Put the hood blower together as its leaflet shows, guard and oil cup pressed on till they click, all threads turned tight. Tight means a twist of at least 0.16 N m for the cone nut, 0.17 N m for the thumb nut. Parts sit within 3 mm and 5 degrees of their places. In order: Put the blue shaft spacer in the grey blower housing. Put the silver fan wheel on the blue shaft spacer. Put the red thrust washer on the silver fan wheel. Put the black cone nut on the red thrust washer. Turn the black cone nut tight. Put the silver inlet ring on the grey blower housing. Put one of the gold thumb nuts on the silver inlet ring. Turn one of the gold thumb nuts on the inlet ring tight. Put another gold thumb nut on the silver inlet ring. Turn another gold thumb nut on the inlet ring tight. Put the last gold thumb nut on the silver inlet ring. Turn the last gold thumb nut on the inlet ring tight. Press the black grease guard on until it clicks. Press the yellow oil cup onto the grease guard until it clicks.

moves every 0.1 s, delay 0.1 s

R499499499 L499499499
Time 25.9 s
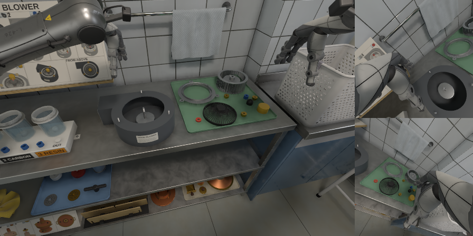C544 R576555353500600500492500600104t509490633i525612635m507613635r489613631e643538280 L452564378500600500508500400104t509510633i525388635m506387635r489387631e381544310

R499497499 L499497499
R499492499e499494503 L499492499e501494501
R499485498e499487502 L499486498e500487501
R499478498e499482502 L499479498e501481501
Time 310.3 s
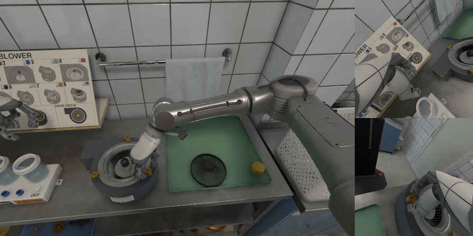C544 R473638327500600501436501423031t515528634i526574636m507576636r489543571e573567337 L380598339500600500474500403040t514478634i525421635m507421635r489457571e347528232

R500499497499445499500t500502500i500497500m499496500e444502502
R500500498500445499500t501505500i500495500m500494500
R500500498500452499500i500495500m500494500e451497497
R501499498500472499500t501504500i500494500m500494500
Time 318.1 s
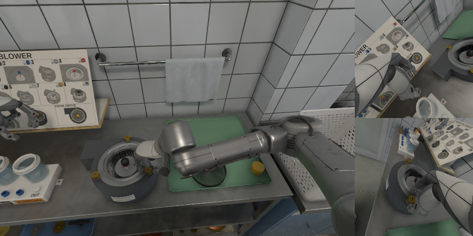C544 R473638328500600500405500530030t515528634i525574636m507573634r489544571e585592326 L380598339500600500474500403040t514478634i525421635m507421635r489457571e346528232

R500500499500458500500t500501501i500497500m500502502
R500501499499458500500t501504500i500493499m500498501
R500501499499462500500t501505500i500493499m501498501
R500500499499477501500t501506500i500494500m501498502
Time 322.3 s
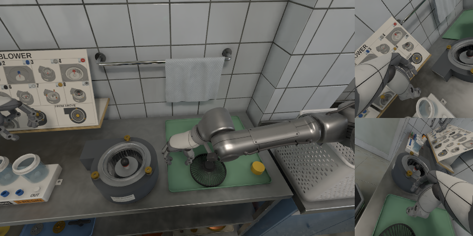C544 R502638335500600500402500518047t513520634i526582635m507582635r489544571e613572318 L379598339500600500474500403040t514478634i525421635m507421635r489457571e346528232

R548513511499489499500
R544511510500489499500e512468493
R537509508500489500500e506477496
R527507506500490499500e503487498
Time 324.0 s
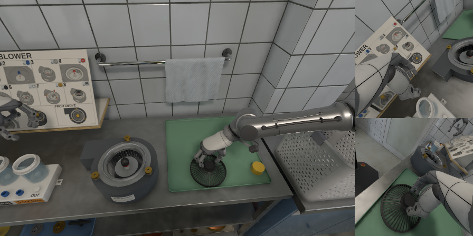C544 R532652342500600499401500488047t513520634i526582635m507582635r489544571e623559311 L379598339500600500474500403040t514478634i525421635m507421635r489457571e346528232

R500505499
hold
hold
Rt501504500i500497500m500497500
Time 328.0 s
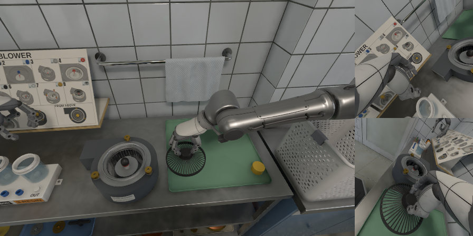C544 R504629342501600499400501509034t514523634i526572635m507576637r489547560e611556322 L379598339500600500474500403040t514478634i525421635m507421635r489457571e346528232

R453489497500507501500t501526493i498488497
R451495497501506500500t501526493
R451498496501506500500t501526493
R451500496501507501500t501526493e452514515
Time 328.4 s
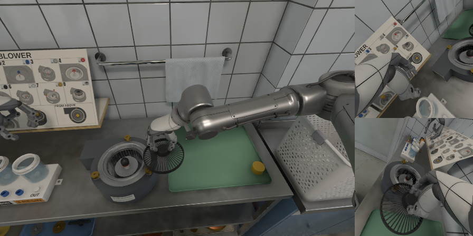C544 R482624341501600499402501518034t514523634i526572635m507576637r489547560e594561331 L380598339500600500474500403040t514478634i525421635m507421635r489457571e346528232

R452500497501506501500t501526493e452513512
R453499497501506501500t501526493e452513509
R457500497501506501500t501526493
R465500497501506501500t501526493
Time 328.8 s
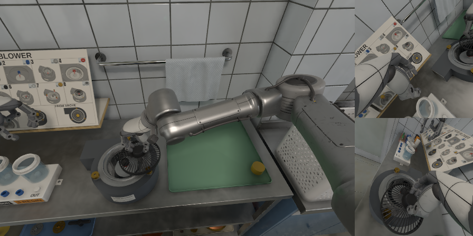C544 R463624340501600499404501527034t514523634i525572635m507576637r489547560e574567337 L380598339500600500474500403040t514478634i525421635m507421635r489457571e347528232

R475502498500506500500t501526493
R485505499500505500500t501526493
R493505498501503501500t501526493
R499503499t501526493
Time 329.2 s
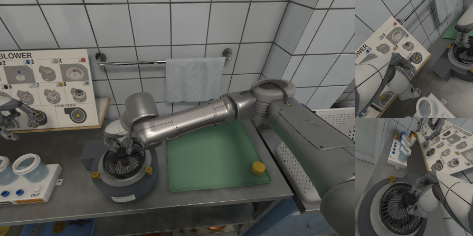C544 R448626339501600499407501536034t514523634i525572635m507576637r489547560e561571337 L380598339500600500474500403040t514478634i525421635m507421635r489457571e347528232

Rt500526493
Rt500526493
Rt500526493
R501500499t500526493
R501503499t500526493
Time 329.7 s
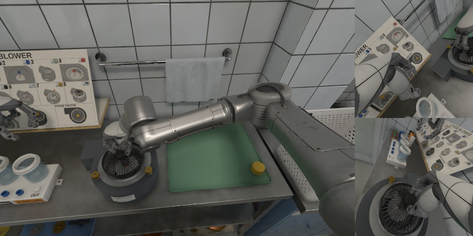C544 R448627339500600500407500537034t514523634i525572635m507576637r489547560e560572337 L380598339500600500474500403040t514478634i525421635m507421635r489457571e347528232

R502505500t500526493
R502506500t500526493
R501506499t500526493
R501506499t500526493
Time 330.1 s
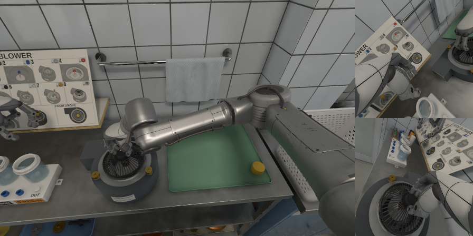C544 R448629340500600500407500537034t514523634i525572635m507576637r489547560e561574337 L380598339500600500474500403040t514478634i525421635m507421635r489457571e347528232

R501505499t500526493
R501504499t500526493
R501505499t500526493
R501506499t500527493
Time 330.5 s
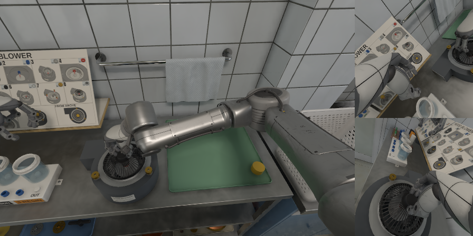C544 R448631340500600500407500537034t514522634i525571635m507575636r489547560e560576336 L380598339500600500474500403040t514478634i525421635m507421635r489457571e347528232

R502509499t500528493i499490497
R502511499t500528493
R502512499t503528493m500485495
Rt503529493
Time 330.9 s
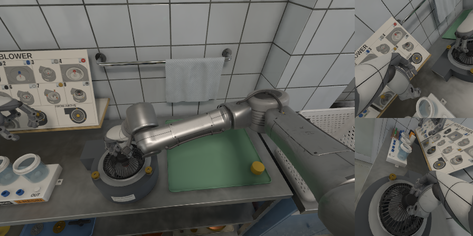C544 R447632340499600500407499537034t514521634i525570635m507574636r489547560e560577337 L380598339500600500474500403040t514478634i525421635m507421635r489457571e346528233

Rt503529493
Rt503529493
Rt503529493
R502508498t503529493
R502503498t503529493
R502499498t503529493
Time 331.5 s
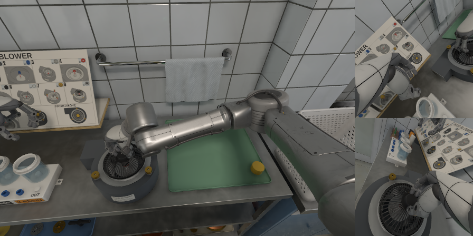C544 R447632340499600500407499538035t514522634i526570635m507575636r489547560e560577337 L380598339500600500474500403040t514478634i525421635m507421635r489457571e346528233

R501496498t503528492
R501496498t503528493
R501496498t503528493i498489497m499484494
Rt503527493
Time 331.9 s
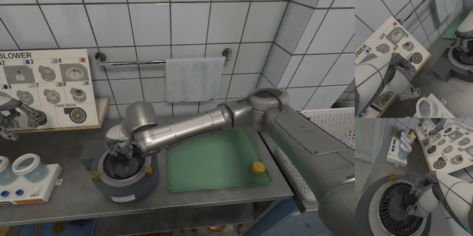C544 R448631340500600500407500538034t514522634i526571635m507575637r489547560e561576336 L380598339500600500474500403040t514478634i525421635m507421635r489457571e347528232

Rt502527493
Rt502527492
R501497499t501514497i499494498m500492497
R501499499t500501500i501500500m501500500
Rt500499500i500501500m500501500
hold
R501500499t500500499i499501500m500502500
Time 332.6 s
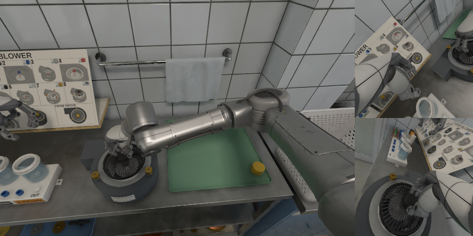C544 R448631340500600500407500537036t514521634i526572635m507575637r489547560e561576336 L380598339500600500474500403040t514478634i525421635m507421635r489457571e347528232

Rt500499500i500501500m500502500
Rt499496500i500505500m500505500
Rt499496500i500508500m500506499r500498505
Rt500498500m500504499
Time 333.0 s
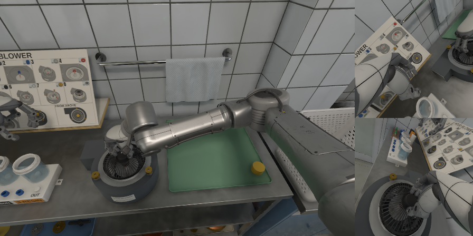C544 R448631340500600500407500537040t513519634i525574635m507578637r489547560e561576336 L380598339500600500474500403040t514478634i525421635m507421635r489457571e347528232

R501498499t500502500i500503500m500501499r500499506
R502491499t500499500i500504500m500503500r500499506
R506486499t500497500i500506500m500505500r500499505
R517485499t500497500m500504500r500499504e514487502
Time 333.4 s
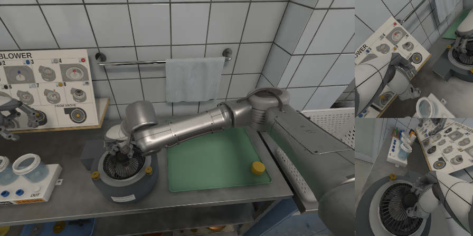C544 R448630340500600500407500537048t513518634i525581635m507583636r489545567e561575336 L380598339500600500474500403040t514478634i525421635m507421635r489457571e347528232

R529488499r500499502e526486501
R541495501
R549501501
R551505500499501500500
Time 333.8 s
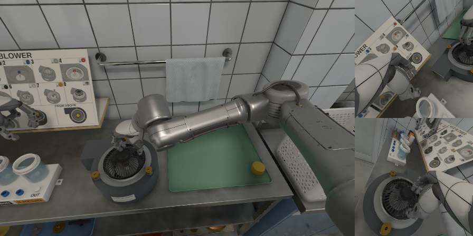C544 R459625340500600500407500537055t513515634i525587635m507587636r489543571e573571336 L380598339500600500474500403040t514478634i525421635m507421635r489457571e347528232

R550509500499502500500
R550511500500505499500
R550511500500508499500
R550511501499511499500
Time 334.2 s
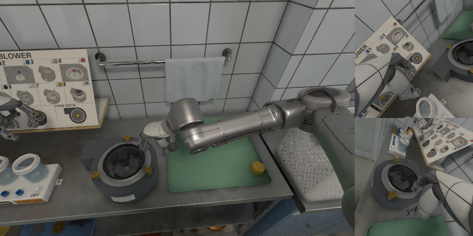C544 R481629340499600500409499541055t513515634i525587635m507587636r489543571e593572329 L380598339500600500474500403040t514478634i525421635m507421635r489457571e346528232

R551511501499514499500e542505475
R551511500500516500500e538504473
R549511500500517500500
R549511500500518499500
